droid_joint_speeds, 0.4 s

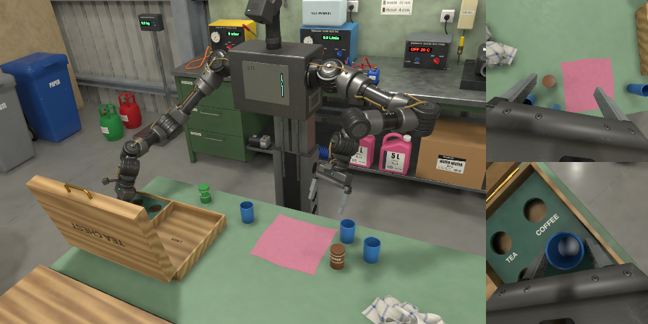R joints 36 30 -18 60 -46 -58 76, 662 -457 64, 40 -18 -90, -42 -91 0, 68. L joints 59 73 -57 127 -76 -19 122, 462 404 259, 41 -12 -90, -27 -96 1, 110. Torso joints 882. Base. Camera 1472 812 1102, -69 -50 -52, -54 84 -9

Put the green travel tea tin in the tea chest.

[0.01, -0.01, 0.23, 0.21, -0.37, -0.23, 0.18, 0.37, 0.00, 0.01, 0.00, 0.00, 0.01, 0.00, 0.00, 0.00, 0.000, 0.000, 0.000, 0.000]
